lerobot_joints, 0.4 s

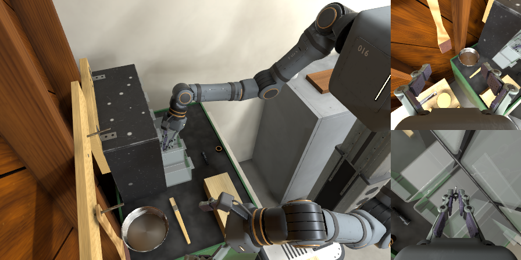R joints 27 13 72 26 -75 128, 647 -261 66, 41 22 -88, 70 -70 15, 11. L joints 33 15 97 41 -80 156, 678 193 319, 69 -43 -59, -55 -84 -2, 106. Torso joints 933. Camera 750 421 894, -21 -65 -73, -95 32 -1
{"right_j1.pos": 26.7, "right_j2.pos": 12.8, "right_j3.pos": 71.8, "right_j4.pos": 26.5, "right_j5.pos": -75.0, "right_j6.pos": 128.2, "right_grip.pos": 11, "left_j1.pos": 32.9, "left_j2.pos": 15.1, "left_j3.pos": 97.3, "left_j4.pos": 40.6, "left_j5.pos": -80.4, "left_j6.pos": 155.5, "left_grip.pos": 100, "t1.pos": 932.6}

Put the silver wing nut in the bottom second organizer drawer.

{"right_j1.pos": 28.1, "right_j2.pos": 10.8, "right_j3.pos": 65.2, "right_j4.pos": 24.9, "right_j5.pos": -69.5, "right_j6.pos": 126.5, "right_grip.pos": 20, "left_j1.pos": 32.9, "left_j2.pos": 15.2, "left_j3.pos": 97.3, "left_j4.pos": 40.7, "left_j5.pos": -80.5, "left_j6.pos": 155.5, "left_grip.pos": 100, "t1.pos": 932.6}
